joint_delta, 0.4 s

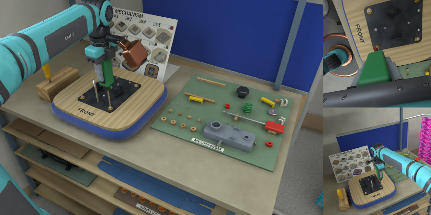R joints 32 -13 107 1 86 101, 451 -241 218, 2 2 -100, 73 -69 0, 42. Base. Camera -415 -235 739, 76 -18 -63, -25 -97 -1

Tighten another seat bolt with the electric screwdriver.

R498500506496494502490 B500500500
